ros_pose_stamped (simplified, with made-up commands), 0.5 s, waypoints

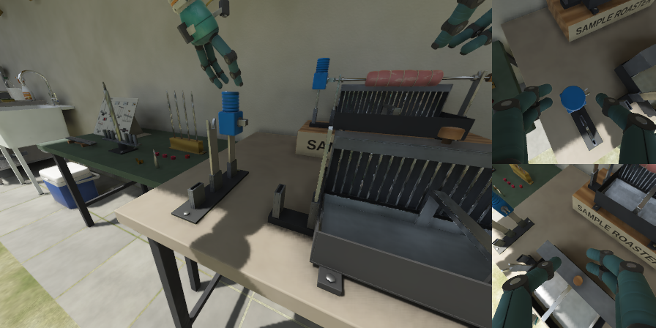R 519 -325 1124, 54 18 -82, 32 -95 0, 37, tips 0 -28 145, 12 27 147, -12 26 146. L 667 42 1072, 30 -44 -84, -84 -55 -1, 65, tips 0 42 146, 12 -41 147, -12 -41 147. Base. Head 0 24. Camera 200 0 1055, 91 0 -41, 0 -100 0
right_pose: {position: {x: 0.5193, y: -0.3248, z: 1.1242}, orientation: {x: -0.942, y: -0.155, z: -0.294, w: 0.048}}
right_gripper: {position: 0.0369}
right_thumb: {thumb_x: 0.0000, thumb_y: -0.0277, thumb_z: 0.1455}
right_index: {index_x: 0.0115, index_y: 0.0265, index_z: 0.1467}
right_middle: {middle_x: -0.0115, middle_y: 0.0260, middle_z: 0.1461}
left_pose: {position: {x: 0.6666, y: 0.0420, z: 1.0721}, orientation: {x: 0.843, y: -0.459, z: 0.249, w: 0.128}}
left_gripper: {position: 0.0654}
left_thumb: {thumb_x: 0.0000, thumb_y: 0.0418, thumb_z: 0.1457}
left_index: {index_x: 0.0115, index_y: -0.0407, index_z: 0.1467}
left_middle: {middle_x: -0.0115, middle_y: -0.0406, middle_z: 0.1467}
base: {forward: 0.0000, left: 0.0000, turn_left: 0.000}
head: {pan: -0.001, tilt: 0.419}

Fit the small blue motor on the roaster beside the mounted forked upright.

right_pose: {position: {x: 0.5195, y: -0.3250, z: 1.1238}, orientation: {x: -0.942, y: -0.155, z: -0.294, w: 0.048}}
right_gripper: {position: 0.0368}
right_thumb: {thumb_x: 0.0000, thumb_y: -0.0274, thumb_z: 0.1448}
right_index: {index_x: 0.0115, index_y: 0.0270, index_z: 0.1466}
right_middle: {middle_x: -0.0115, middle_y: 0.0258, middle_z: 0.1462}
left_pose: {position: {x: 0.6656, y: 0.0431, z: 1.0398}, orientation: {x: 0.845, y: -0.455, z: 0.251, w: 0.128}}
left_gripper: {position: 0.0416}
left_thumb: {thumb_x: 0.0000, thumb_y: 0.0301, thumb_z: 0.1442}
left_index: {index_x: 0.0115, index_y: -0.0307, index_z: 0.1457}
left_middle: {middle_x: -0.0115, middle_y: -0.0306, middle_z: 0.1457}
base: {forward: 0.0002, left: 0.0001, turn_left: 0.000}
head: {pan: 0.000, tilt: 0.417}
